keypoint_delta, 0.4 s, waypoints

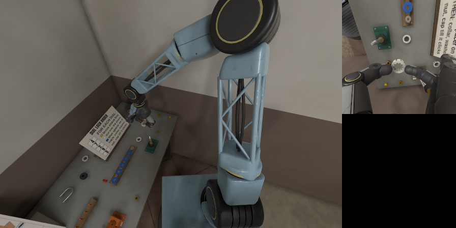R -172 657 478, -2 100 2, -89 -3 46, 27, tips 0 -28 158, 30 108 170, 0 23 160, -30 104 173. Base. Camera 819, 0 76 65, 100 0 0

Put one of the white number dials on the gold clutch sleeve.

R539497432477499495525501506t500505498i500498501m500492497r500494502 B500500500
